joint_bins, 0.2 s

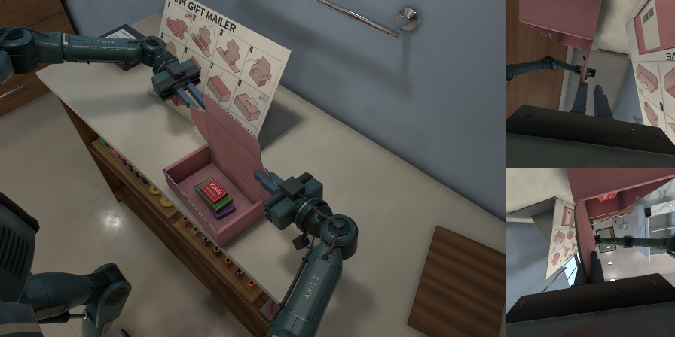R joints 61 40 -61 68 -35 69 -86, 552 -113 158, -2 98 -18, -100 -2 -1, 2. L joints 80 44 -96 66 -6 65 -101, 561 133 157, 1 -98 -18, 100 1 0, 14. Torso joints 355. Base. Camera 271 -449 771, 36 47 -80, 79 -62 0

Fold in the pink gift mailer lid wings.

128 128 128 128 128 128 128 0 128 131 128 136 127 123 128 64 128 128 128 128
